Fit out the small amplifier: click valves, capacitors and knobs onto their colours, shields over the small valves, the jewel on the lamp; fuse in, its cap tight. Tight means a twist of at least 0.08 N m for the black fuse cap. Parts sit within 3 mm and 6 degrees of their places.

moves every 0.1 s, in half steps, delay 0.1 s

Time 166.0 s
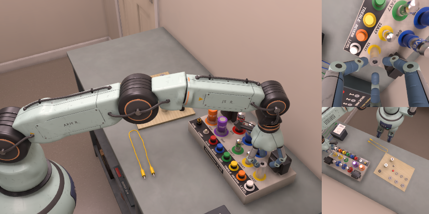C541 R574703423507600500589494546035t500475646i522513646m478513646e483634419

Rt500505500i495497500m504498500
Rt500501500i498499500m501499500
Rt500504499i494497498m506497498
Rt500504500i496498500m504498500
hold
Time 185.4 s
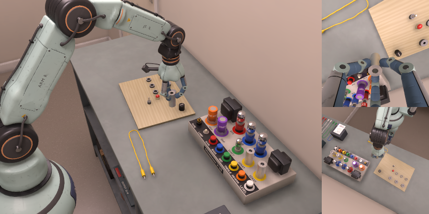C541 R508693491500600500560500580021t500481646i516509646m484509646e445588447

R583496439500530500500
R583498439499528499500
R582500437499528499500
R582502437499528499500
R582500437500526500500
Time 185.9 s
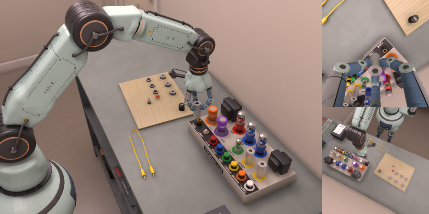C541 R528692476500600500578500563021t500481646i516509646m484509646e454594443

R582500437500522500500
R583500439499522499500
R583500439499520499500
R580502439500516500500
R572506444501512499500
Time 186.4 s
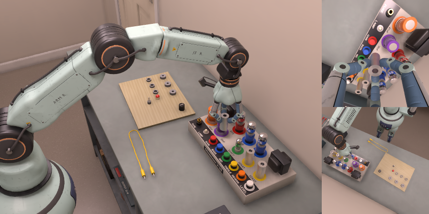C541 R550692459499600500589501545021t500481646i516509646m484509646e468607437

R556512457
R534512474
R514506489499500499500
R504500499
hold
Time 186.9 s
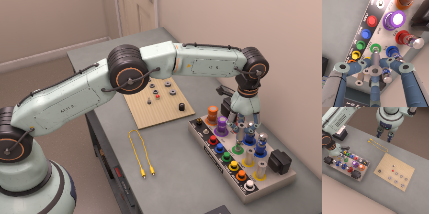C541 R561694451500600500591500542021t500481646i516509646m484509646e476620432

hold
R500508503
R500514503500500503500
R500520503
R501522501
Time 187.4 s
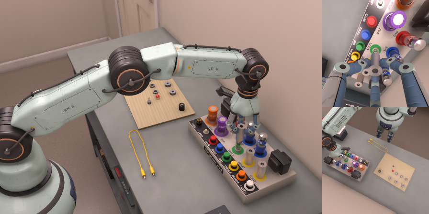C541 R561696451499600500591501542021t500481646i516509646m484509646e477622433

R500530500
R500538500
R500544500
R500544500
R500536500
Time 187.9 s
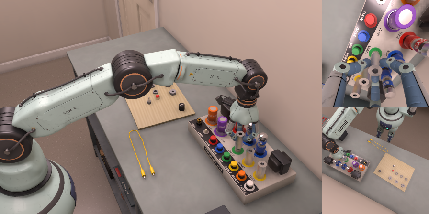C541 R561706451499600500591501542021t500481646i516509646m484509646e478625433

R500528500t500508496i490495495m508494496
R500516500t500503499i497498499m503498499
Rt500499500i501500500m499501500
Rt500497500i503501500m497502500
Rt500495500i504502500m496503500
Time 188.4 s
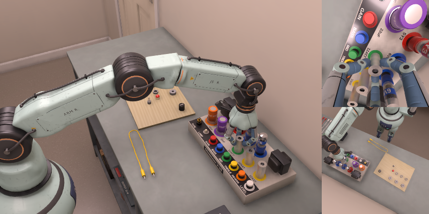C541 R561710451499600500591501542024t500480646i517510647m483510646e479627433

Rt500494500i506504500m495503500
Rt500496500i504503500
hold
R500494500
R500472500
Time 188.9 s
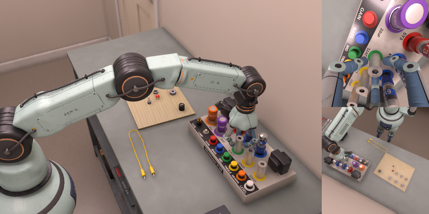C541 R561711451499600500591501542036t500474646i523513647m478513646e479627433

R500452500
R499462499
hold
hold
Rt500505500i495497500m505497500
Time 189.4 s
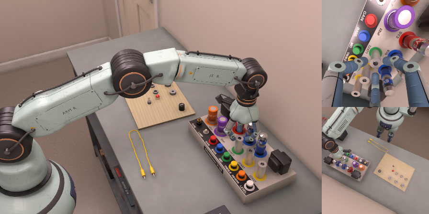C541 R561704451499600500591501542036t500474646i523513647m477513646e478624433

Rt500502500i498499499m501499499
Rt500504499i494496498m506497498
Rt500504500i496498500m504498500
Rm502499501
Rt500503501i498499501m502499501
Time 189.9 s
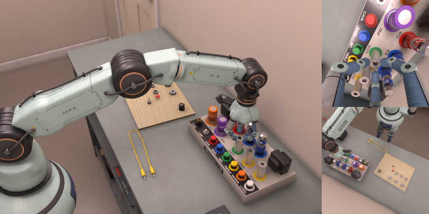C541 R561704451499600500591501542025t500479646i517510646m483510646e478624433

Rt500503501i497498501m503498501
Rt500504500i497498500m504498500
Rt500503499i496498498m504498498
Rt500508497i490494495m509494495
Rt500502499i497498499m503498499
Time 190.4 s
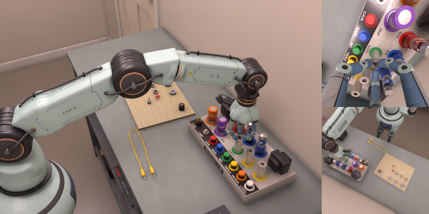C541 R561704451499600500591501542015t500484646i513507646m487508646e478624433

R500510500t500504498i494497498m506497498
R500518500t500497502i505503503m496502503
R500522500t500497502
R501526501t500495503m495503503
R501532501i506503503m494503503
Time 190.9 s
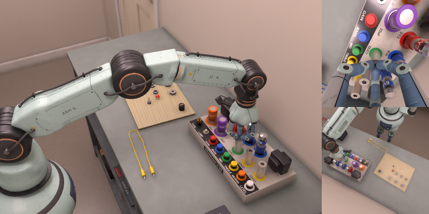C541 R560705451499600500591501542006t500489644i509505644m491505644e478625433

R501536501t500494503i507504503m493504503
R501538501t500493504i508504504m492504504
Rt500492504i509504504
Rt500491505i509505505m491504505
Rt500490506i510505505m490505505
R501534501t500482506i517509505m483508505
R501516501t500480506i519510505m481509505
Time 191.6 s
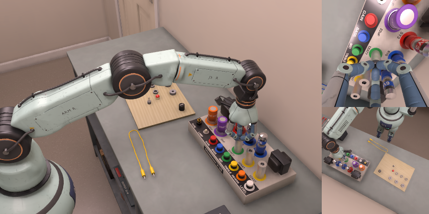C541 R560705451500600500591500542006t500489644i509506644m491506644e478625433

R500496503t500477506i521510505m480510505
R493484513500494500500t500490501i523511505m477512506
R479474527500486500500t500502498i506503501m491505502
R458474548500480500500t500506497i495498498m503498498
R442482570500478500500t500505498i491496498m509496498
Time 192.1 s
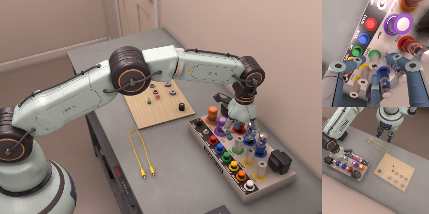C541 R558702454499600500589501546051t500470649i531517649m469517649e476621434

R434490578500476500500t500503499m507496498
R433496580500474500500m504498499
R433498580500472500500
R433500580500468500500
R433500580500468500500
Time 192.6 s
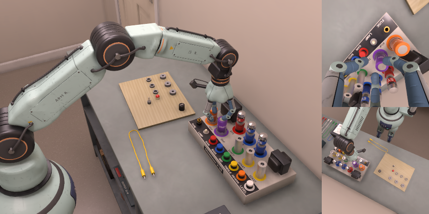C541 R541700474500600500575501566035t500475647i522513647m478513647e466608444

R433500580500468500500
R433500580501468501500
R433500580501466501500
R433502580500466500500
R433502580500468500500
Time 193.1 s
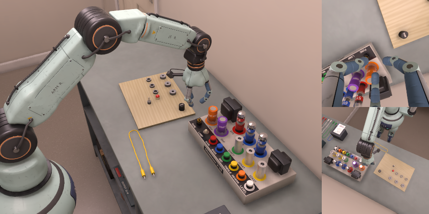C541 R523700496500600500552500586035t500475647i522513647m478513647e456602453

R434504581501468501500
R433508580501468501500
R433514580500470500500
R434520578500472500500
R435528577501476501500
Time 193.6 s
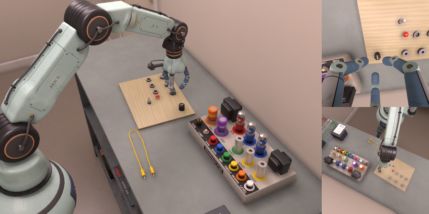C541 R505701518500600499524501597035t500475647i522513647m478513647e448602463

R438538574501478501500
R445554567500480500500
R455564554501482499500
R469566534
R486556517
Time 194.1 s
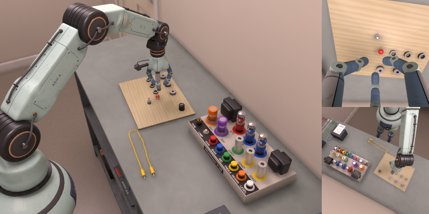C541 R488715537501600500502500600035t500475647i522513647m478513647e443611476

R497534506501500501500
hold
hold
hold
R500520500
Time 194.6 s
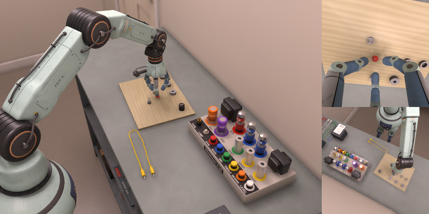C541 R487721538500600500502500600035t500475647i522513647m478513647e444613478

R501540499
R501544499
R500534500
R500518500
hold
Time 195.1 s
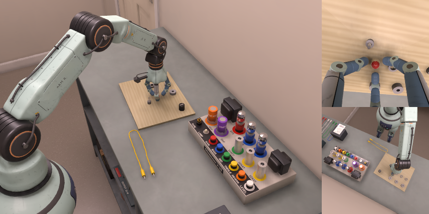C541 R488730538500600500502500600035t500475647i522513647m478513647e445618479

hold
R500500500t500506500i494496500m506497500
Rt500512500i489493500m511494500
Rt500512500i489494500m511494500
Rt500504499i494497498m505497498
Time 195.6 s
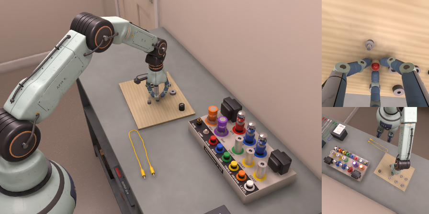C541 R488730538500600500502500600020t500483647i516509647m484509647e446618479

Rt500506497i491495495m509495495
Rt500508495i488493492m512493493
R500498500i489494494m511494494
R501480496
R503458486
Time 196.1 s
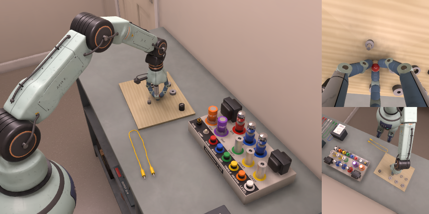C541 R488728538500600500502500600015t500485646i513507646m487508646e445617479

R507440462500498500500
R514434438500496500500m510494495
R522440418500494500500
R529456408499494501500
R536468406499494501500
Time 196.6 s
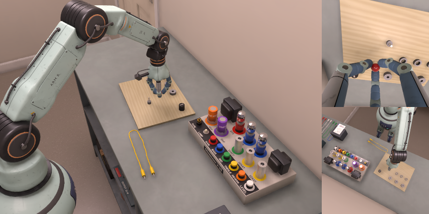C541 R492713521500600501498499600015t500485646i513507646m486508646e445601466

R543476405497494500500
R549484405499492499500
R556490409500492500500
R563494413499492501500
R570496418497492500500
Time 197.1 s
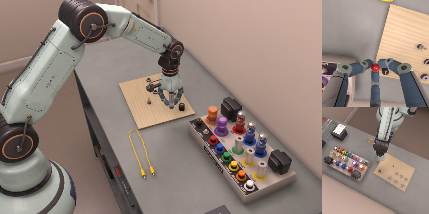C541 R504709498500600501492499600015t500485646i513507646m486508646e448596455

R576498423499494499500
R580502427499494499500
R584508434
R584512443499496499500
R569520456
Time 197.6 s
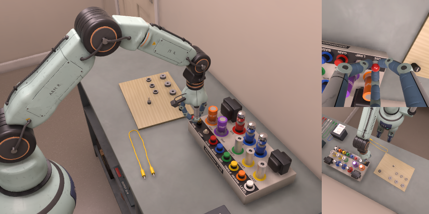C541 R526710479500600500487500599015t500485646i513507646m486508646e458600447

R548526471
R524518487
hold
R500500500
hold
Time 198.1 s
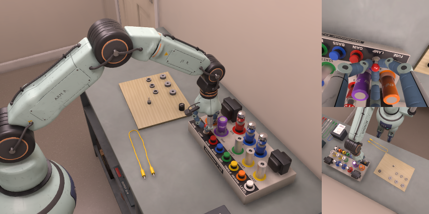C541 R535714473500600500486500599015t500485646i513507646m486508646e465607444

hold
R499506504
R499512507
R499516504
R500518500
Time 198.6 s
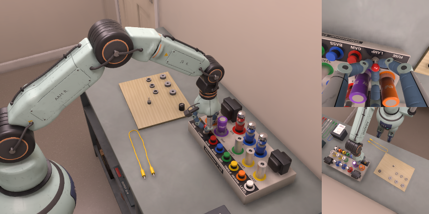C541 R534715474500600500486500599015t500485646i513507646m486508646e465608445

R501516499
R500514500t500506497i493496496m507495496
R500508500t500502499i497499499m503498499
R500504500t500499500i501501500m499501500
Rt500497500i503502500m497502500
Rt500495500i504503500m496503500
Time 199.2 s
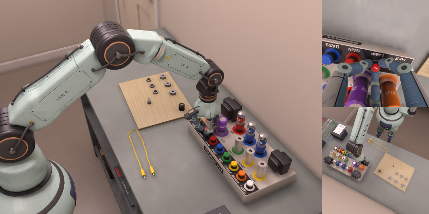C541 R535718474500600500486500599016t500484646i514508647m486508647e466610445

Rt500494500i505503500m495503500
hold
Ri502501500m498501500
R500496500
R500478500
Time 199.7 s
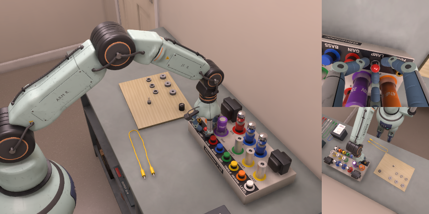C541 R534719474500600500486500599029t500477646i519511646m481511646e466610445

R500462500
R500468500
hold
hold
Rt500505500i495497500m505497500
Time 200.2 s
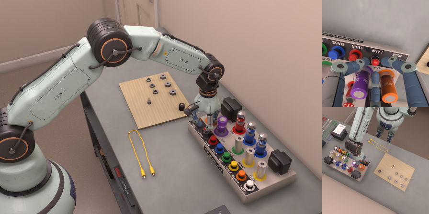C541 R534713474500600500486500599029t500477646i519511646m481511646e465607444

Rt500503500i498499499m501499499
Rt500504499i494497498m506497498
Rt500504500i496498500m504498500
Ri497499501m502499501
Rt500503501i498499501m502499501
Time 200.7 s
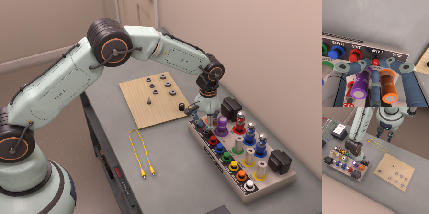C541 R534713474500600500486500599019t500482646i515508645m485509645e465607444

Rt500504500i497498500m503498500
Rt500501500i499499500m501499500
Rt500504498i495497497m505497497
Rt500502500i498499500m502499500
Rt500502500i497498499m503498499
